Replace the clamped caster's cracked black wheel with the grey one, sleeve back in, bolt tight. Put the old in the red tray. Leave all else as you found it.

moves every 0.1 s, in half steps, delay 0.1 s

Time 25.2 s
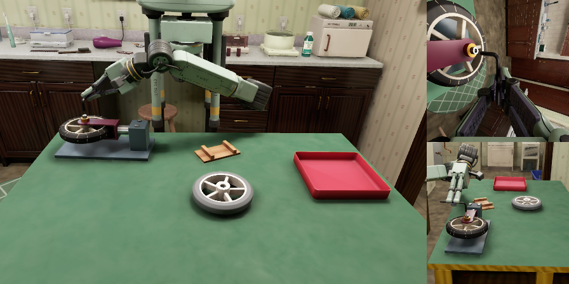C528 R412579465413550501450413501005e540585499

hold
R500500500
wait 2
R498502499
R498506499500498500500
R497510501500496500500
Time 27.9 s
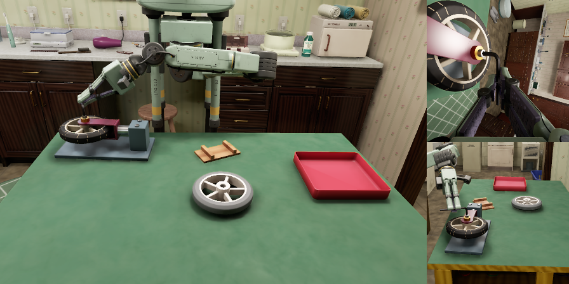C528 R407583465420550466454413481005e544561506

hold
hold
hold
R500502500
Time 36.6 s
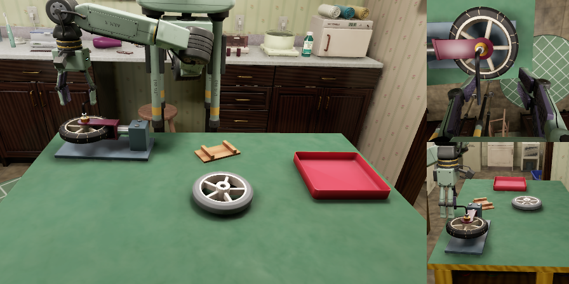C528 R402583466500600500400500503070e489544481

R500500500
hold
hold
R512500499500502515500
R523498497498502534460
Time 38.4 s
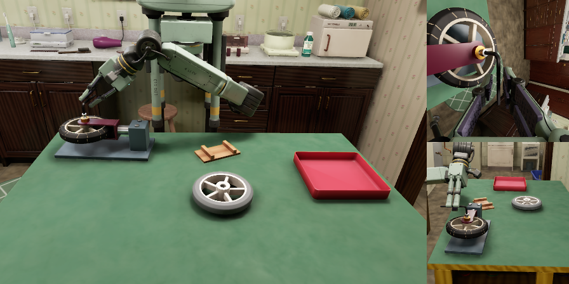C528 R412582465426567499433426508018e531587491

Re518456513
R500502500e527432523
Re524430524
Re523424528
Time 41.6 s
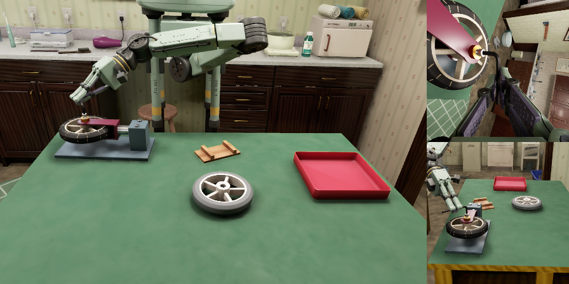C528 R404582463436550442463413466005e533538507

R510472498506494501500e508520492
R533468495518496504500e534536508
R561474490532496506500e553532534
R587492486545492507500
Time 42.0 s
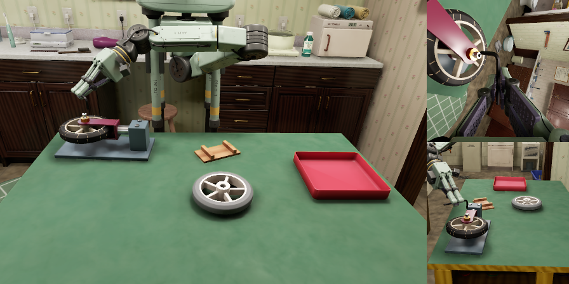C528 R408576463438554443467416457005e535544505

R603504485554488507500
R612510484558486506500
R609512485559484504500
R609512487559482500500e526532525
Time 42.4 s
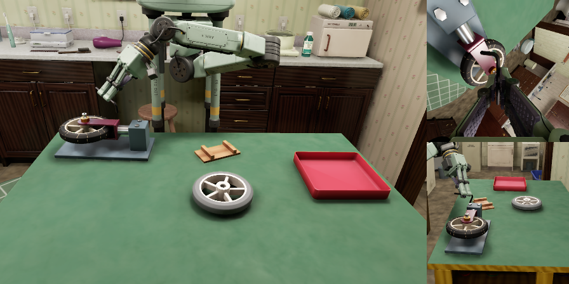C528 R430576459439570461475437426005e548553515

R611512486559480496500e518520519
R609512487556478492500e511504516
R614512485557476490500
R612514484556476488500
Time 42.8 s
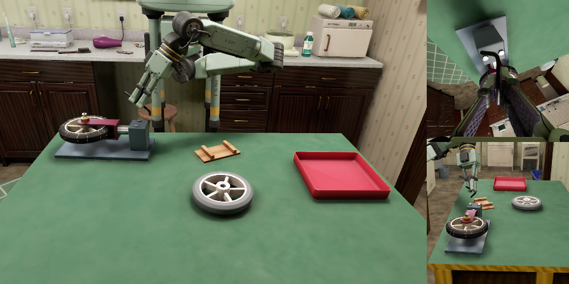C528 R453579457445582485487474404005e552558519

R609520485555476485500
R609530485552474482500
R607538486549474478500
R605546485545474476500e486488483
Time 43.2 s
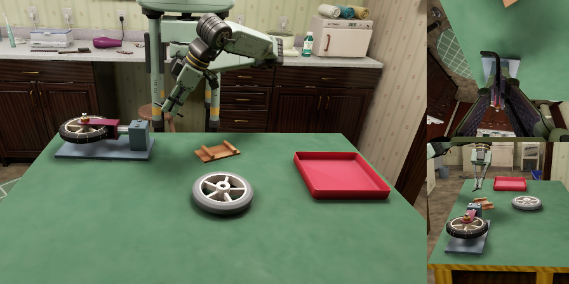C528 R478584453456589512506516402005e551554520

R602550486544476474500e484492477
R602554486543476471500e481498470
R602554486542476470500
R593558487535478470500
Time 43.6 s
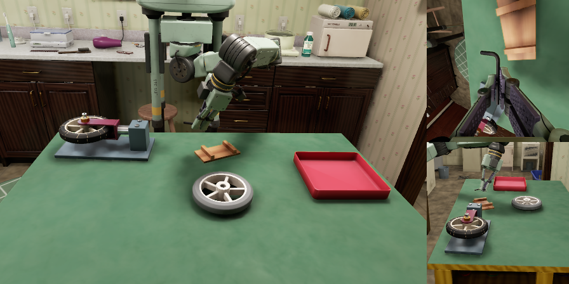C528 R499595450467588533527543414005e548554515

R579560489530482472500
R549558493520490480500e484498482
R521548496507496490500e491490491
R507526499e496490498
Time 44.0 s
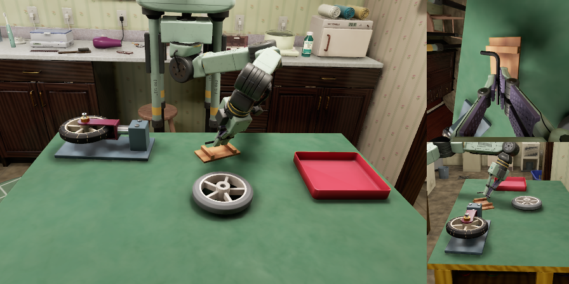C528 R510605449475586544540551424005e545555510

R503508499
hold
hold
hold
R501508503501498498500
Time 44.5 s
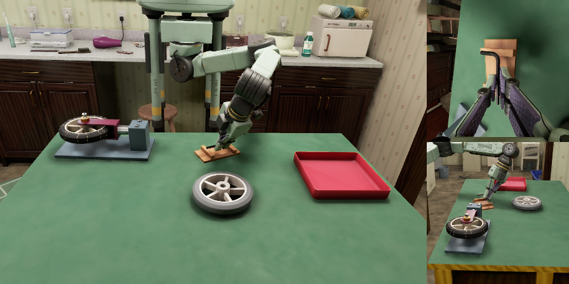C528 R510607449476587543541550424005e545554511

R500518504
R500522504
R501516503502500501510
R500508500502500501509
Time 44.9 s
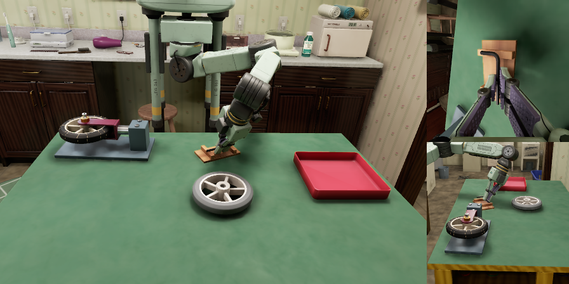C528 R511611450476587544542550424005e545555511

R500504500500500500500
hold
hold
hold
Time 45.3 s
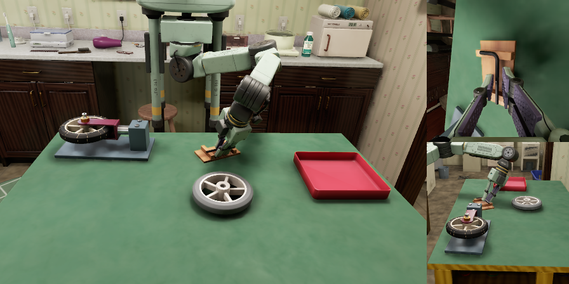C528 R511611450476587544542550424015e546556511

R504478491
R505456483500502500521
R484438486495510502500
R454430495489520506500
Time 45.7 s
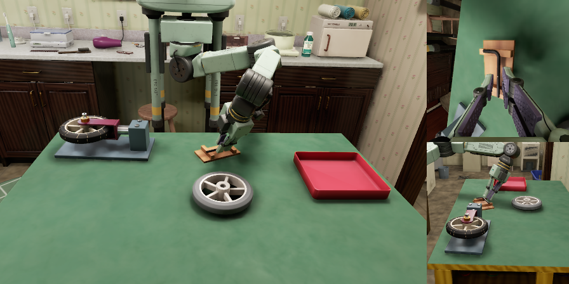C528 R511606447476587544541550424017e544554509

R423440505483530510500
R403458507477540512500
R390466506475546511500
R390466506476546509500
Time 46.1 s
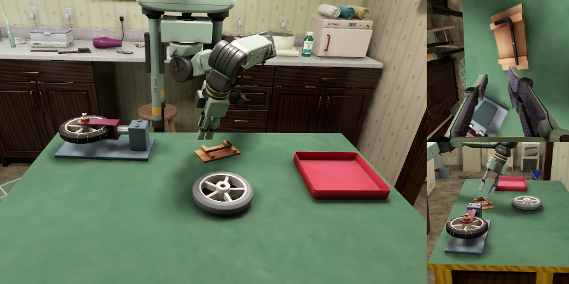C528 R491593448481592536513538409036e540547509

R391466509478546510500
R391468509479546508500
R390472506479546508500
R390474506480548506500e457494463
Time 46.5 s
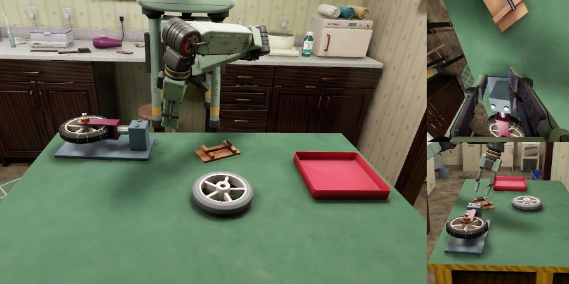C528 R471587450486595527484525405036e535544505

R389480508481550504500
R387484507481550504500
R389488508481548503500
R385486508480550500500
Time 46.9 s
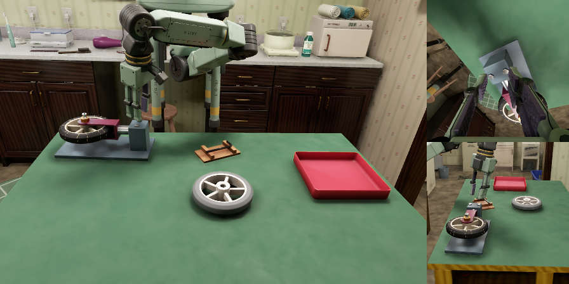C528 R445583452492598516446509416036e521541495

R387488507481550498500
R390488506483550499500
R392490507484550497500
R396492506486548496500
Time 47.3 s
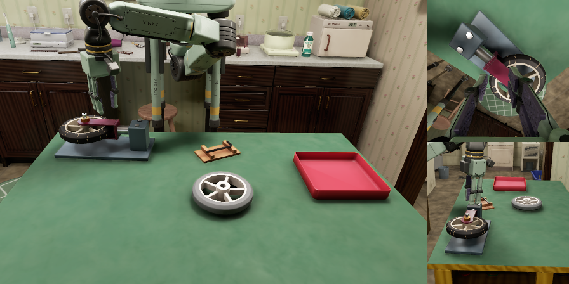C528 R424580453497600507422502438036e507539489

R425508506490534498500
R457524503492520499500
R483524499
hold
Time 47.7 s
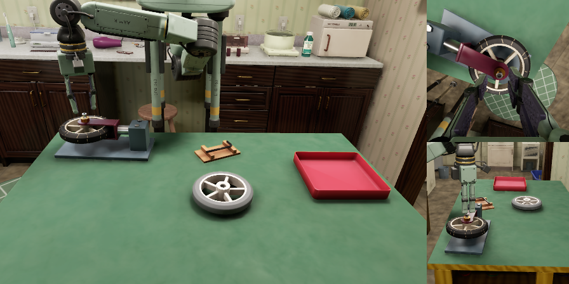C528 R410583454501600500410500457036e493539485

hold
hold
hold
hold
R500514500e502514495
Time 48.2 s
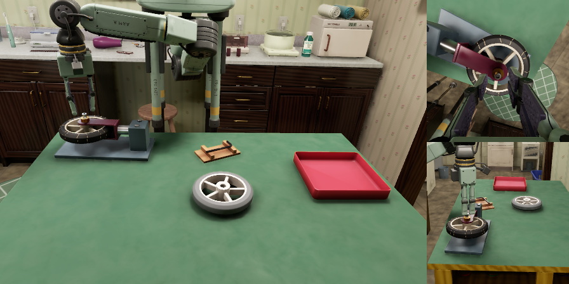C528 R410583454500600500410500456036e493539485

R500530500
R500536500
R500532500
R500520500
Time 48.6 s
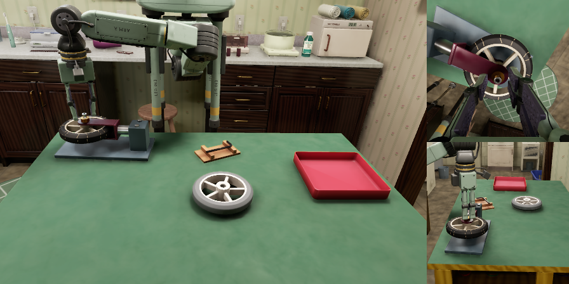C528 R410588454500600500410500456036e494542483

hold
hold
R499500502500502500464
hold
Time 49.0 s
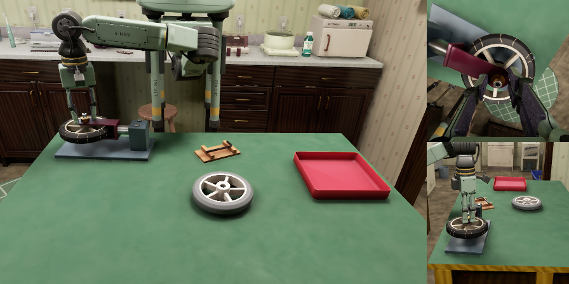C528 R410591454500600500410500456036e494543483

R500500500
hold
hold
hold
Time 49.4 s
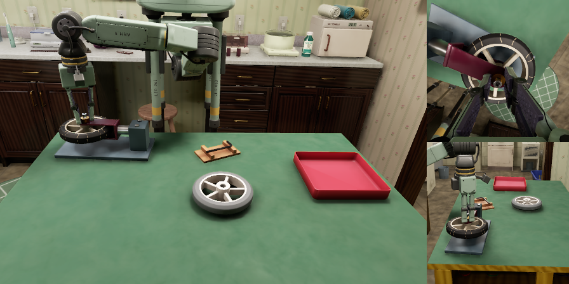C528 R410591454500600500410500457022e494543483

hold
hold
R500496500
R500492500
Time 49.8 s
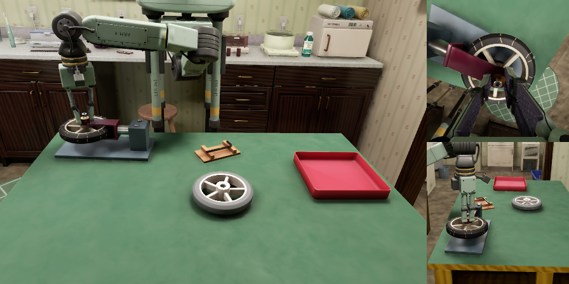C528 R410591454500600500410500457022e494543483

R500490500
R500490500
R500492500
hold
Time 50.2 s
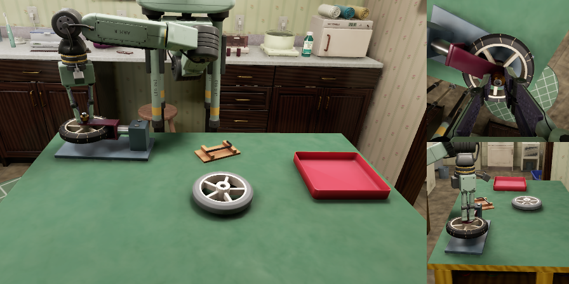C528 R410589454500600500410500457022e494542483

R500498500
hold
hold
R500478500
R502452501
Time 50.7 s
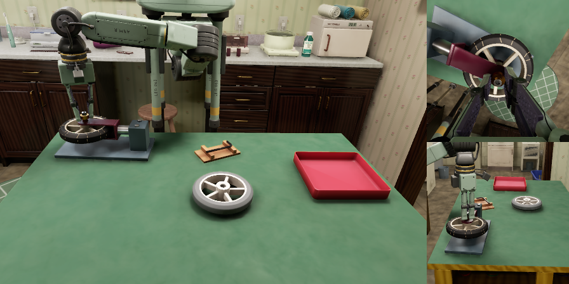C528 R410587454500600500410500457022e494542484

R504424500
R516414503500504500500
R552436506500514500500
R588472509500524500500
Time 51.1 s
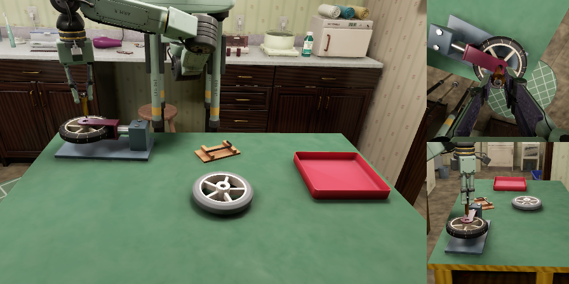C528 R412573455500600500409500459022e493537486

R608492509500530500500
R611498512501530498500e592522524
R608500513503530499500
R609500511503532499500
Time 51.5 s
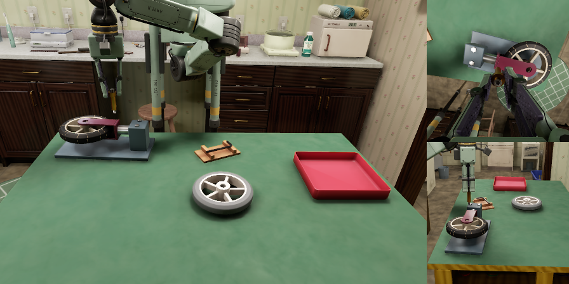C528 R434571457500600499402500479022e510538491

R609502511501530498500
R609510511501530498500
R599530509501528498500e576532545
R593552508501526498500e573528552
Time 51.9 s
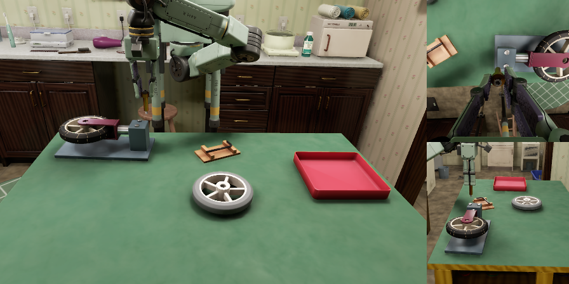C528 R459574459500600500400500504022e532546501

R577572508501522498500e565522555
R562584508502518501500e556524551
R544590504502512501500e544534535
R527586503500508500500
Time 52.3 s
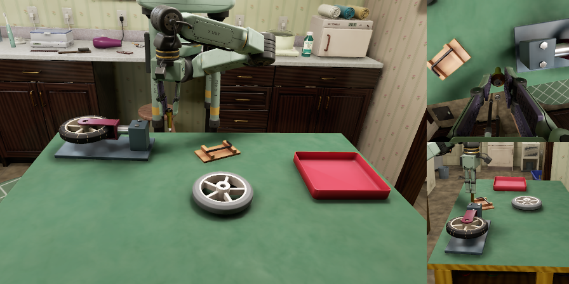C528 R472588460500600500401500516022e542550509

R513568501
R504546502
R500530500
R498522499500500500514
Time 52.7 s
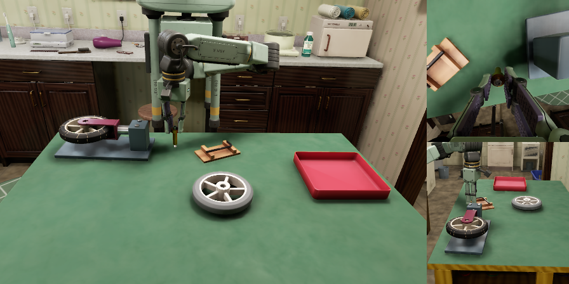C528 R475601461500600500402500518022e547557512

R500514500
hold
hold
hold
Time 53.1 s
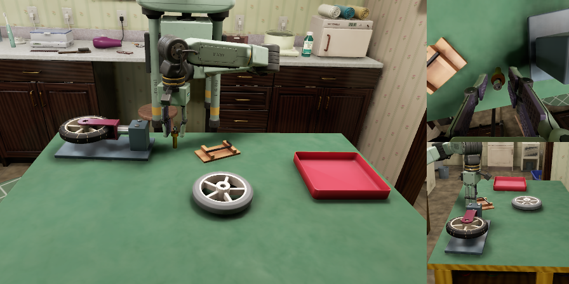C528 R475603461500600500402500518036e547558512

hold
R500476500
R496450498
R480426500500502500503
R460418502500506500503
